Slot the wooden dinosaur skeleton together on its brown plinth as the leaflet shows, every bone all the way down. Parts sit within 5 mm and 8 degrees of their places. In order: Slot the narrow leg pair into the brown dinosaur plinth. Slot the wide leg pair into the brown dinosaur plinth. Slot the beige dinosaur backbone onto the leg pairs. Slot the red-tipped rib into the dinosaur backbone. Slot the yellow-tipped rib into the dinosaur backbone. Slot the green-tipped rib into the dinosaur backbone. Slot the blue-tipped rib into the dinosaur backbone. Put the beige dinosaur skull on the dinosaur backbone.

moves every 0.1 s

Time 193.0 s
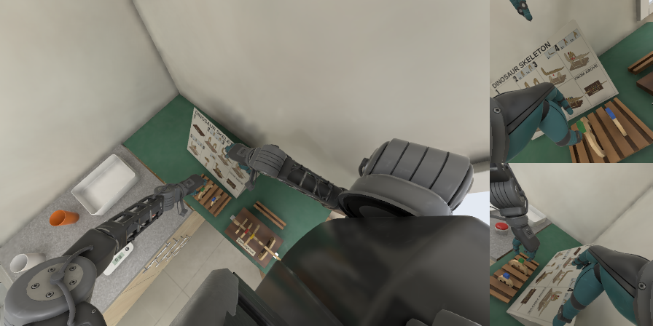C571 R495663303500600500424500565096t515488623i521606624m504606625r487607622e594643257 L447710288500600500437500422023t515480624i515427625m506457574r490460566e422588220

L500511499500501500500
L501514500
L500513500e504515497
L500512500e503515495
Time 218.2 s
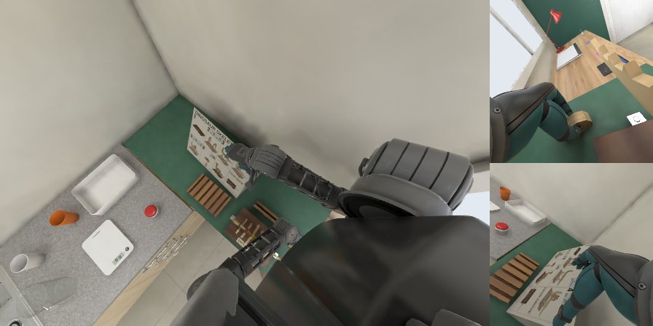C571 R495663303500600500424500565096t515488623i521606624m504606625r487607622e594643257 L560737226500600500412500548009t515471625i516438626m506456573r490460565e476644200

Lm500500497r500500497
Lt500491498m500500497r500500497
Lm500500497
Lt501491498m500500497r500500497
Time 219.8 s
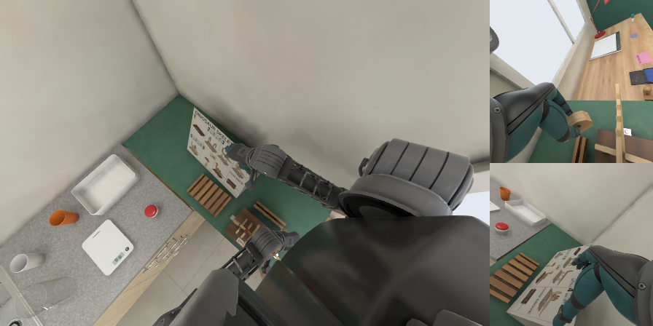C571 R495662303500600500424500565096t515488623i521606624m504606625r487607622e594643257 L541698231501600500400501498009t515471624i515438626m507455565r490458558e449642175

L469459509500482501500
L468460510500482501500
L468461512500482500500
L466462513500481500500
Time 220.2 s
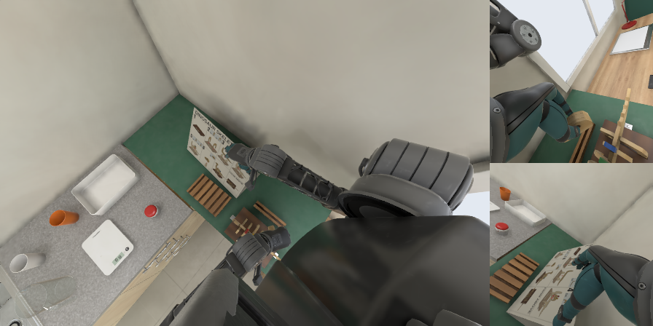C571 R494662303500600500424500565096t515488623i521606624m504606625r487607622e594643257 L528681235500600500404500471009t515471624i515438626m507455565r490458558e441637167

L465465514500481500500
L461470515500482500500
L458476518500482500500
L455486518500482501500
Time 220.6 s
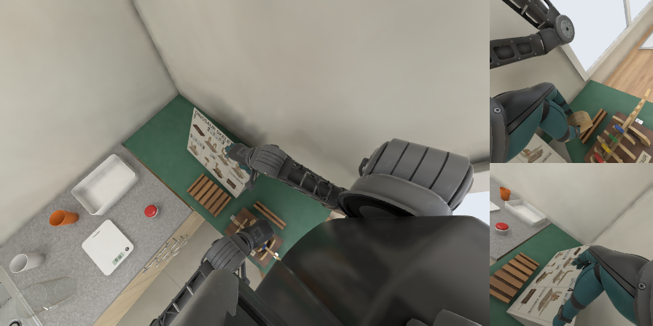C571 R494662303500600500424500565096t515488623i521606624m504606625r487607622e594643257 L511668242500600500416500445009t515471624i515438626m507455565r490458558e435632161

L454496518500482501500
L456508516500483501500
L463516513501485500500
L477519507501489500500
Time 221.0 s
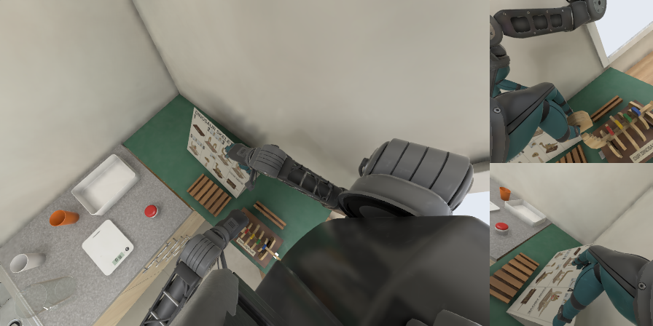C571 R495662303500600500424500565096t515488623i521606624m504606625r487607622e594643257 L493670249500600500432500426009t515471624i515438626m507455565r490458558e431628154

L489517503500494500500
L497510501500497501500
hold
hold
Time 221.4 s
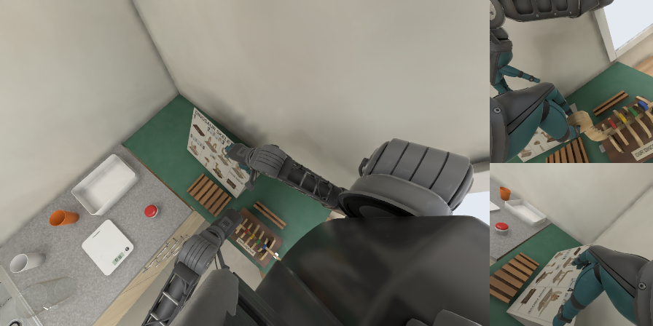C571 R495662303500600500424500565096t515488623i521606624m504606625r487607622e594643257 L490674249499600500437500422009t515471624i515438626m507455565r490458558e432628152

hold
L501503501502500499500
L502506501503500498500
L501507500502500499500
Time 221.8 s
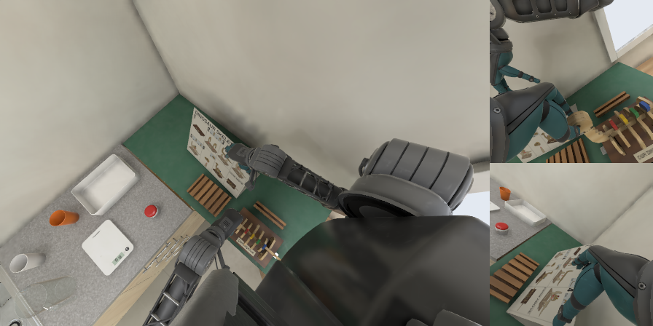C571 R495662303500600500424500565096t515488623i521606624m504606625r487607622e594643257 L490675250500600503437502422009t515471624i515438626m507455565r490458558e432628151

L501507501
L500509501
L500510500
L500511499
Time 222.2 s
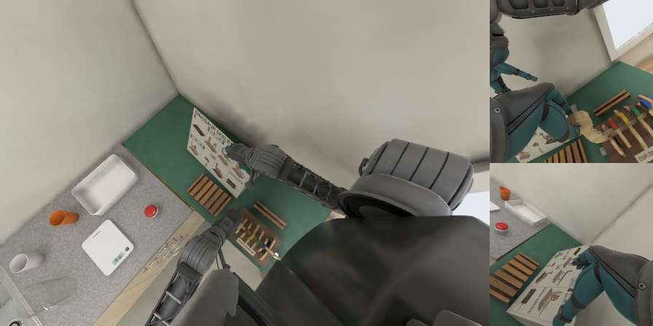C571 R494662303500600500424500565096t515488623i521606624m504606625r487607622e594643257 L490679250500600503437503422009t515471624i515438626m507455565r490458558e433629151

L500511499
L500507500
hold
hold
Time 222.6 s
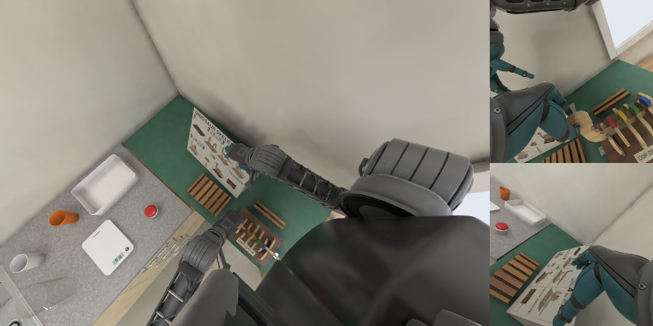C571 R494662303500600500424500565096t515488623i521606624m504606625r487607622e594643257 L490682250500600504437503422009t515471624i515438626m507455565r490458558e434629150

Lt500494499i501507498
Lt500498500i500502500
Lt500501500i500499500
Lt500503500i499497500
Lt500505500i499495500
Lt500511500i500487499m500500502r500501504
Lt500507500i500490499m500501507r500501505
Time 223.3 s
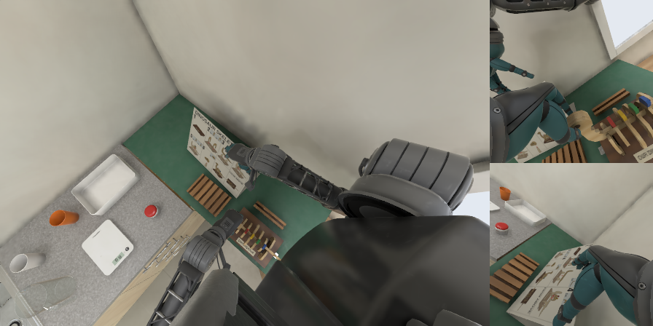C571 R495662303500600500424500565096t515488623i521606624m504606625r487607622e594643257 L490682250500600503437503422018t515477625i515432626m507455565r490458558e434629150

Lt500503499i500494499r500501506
Lt500499500i500499500m500500506r500501505
Lt500499500i500501500m500500503
Lm500500502
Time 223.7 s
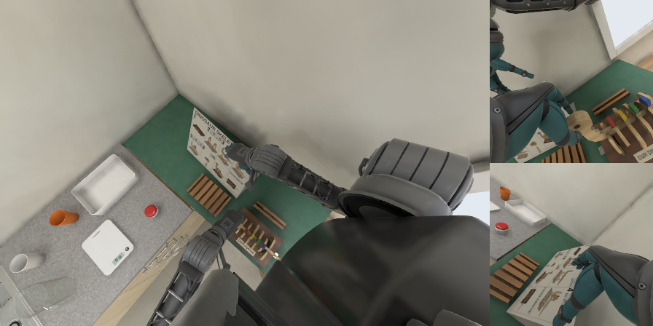C571 R495662303500600500424500565096t515488623i521606624m504606625r487607622e594643257 L490682250500600503437503422024t515480624i515426625m507456572r490460565e434629150

hold
hold
L500494500
L498487500
L492481499
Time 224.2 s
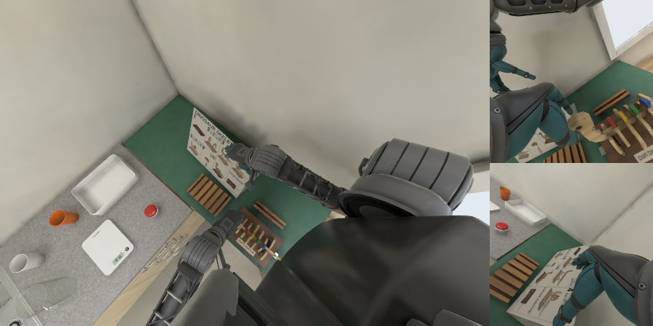C571 R495662303500600500424500565096t515488623i521606624m504606625r487607622e594643257 L490680250500600503437503422024t515480625i515426625m507456574r490460566e433628150

L487478499
L479477499
L473478500
L467480500
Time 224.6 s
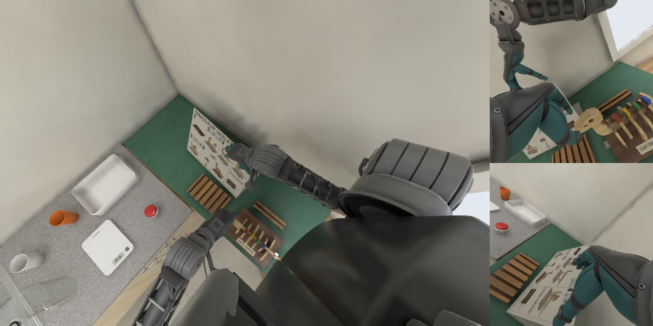C571 R494662303500600500424500565096t515488623i521606624m504606625r487607622e594643257 L482670249500600504437503422024t515480625i515426625m507456574r490460566e428623149

L466483500
L469486500
L475490500
L485495500
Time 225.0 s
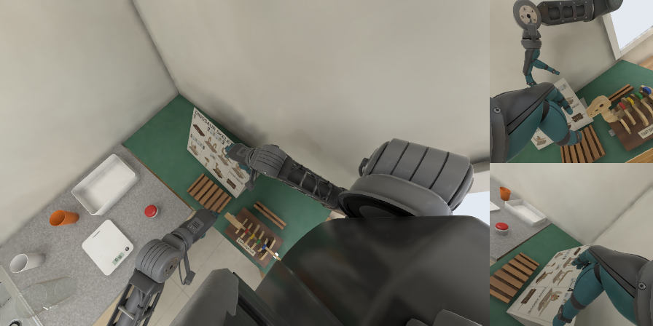C571 R494662303500600500424500565096t515488623i521606624m504606625r487607622e594643257 L469664249500600504437503422024t515480625i515426625m507456574r490460566e422615146

hold
hold
hold
hold
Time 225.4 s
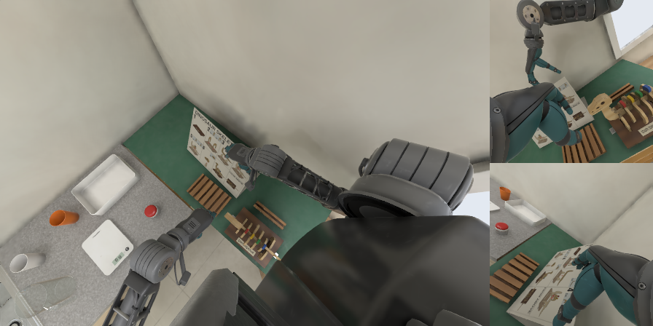C571 R495662303500600500424500565096t515488623i521606624m504606625r487607622e594643257 L467664249500600503437503422024t515480625i515426625m507456574r490460566e422614145

hold
hold
hold
hold
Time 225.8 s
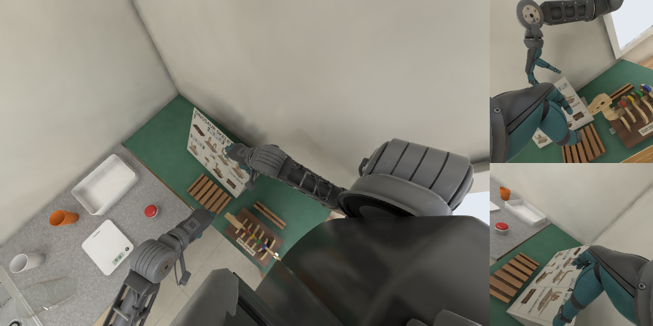C571 R494662303500600500424500565096t515488623i521606624m504606625r487607622e594643257 L467664249500600503437503422024t515480625i515426625m507456574r490460566e422614145

done
